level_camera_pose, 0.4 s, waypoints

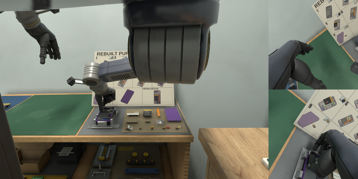R -149 331 751, 1 99 13, 12 -13 98, 3, tips 17 34 106, 18 61 108, 7 43 74, -10 40 63, -22 39 57. L -329 91 699, 0 100 0, -5 0 -100, 96, tips 15 12 123, 21 -106 124, 4 -106 125, -13 -107 122, -28 -104 102. Base. Camera 362, -1 31 95, 100 3 0
R463583438501599513512487598003t500500500i500500500m500500500r500500500l500500500 L418523425500600500495500400096t500500500i500500500m500500500r500500500l500500500 B500500500

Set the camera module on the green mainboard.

R472578433501599512512488599003t500501500m500500499r500500502l500500501
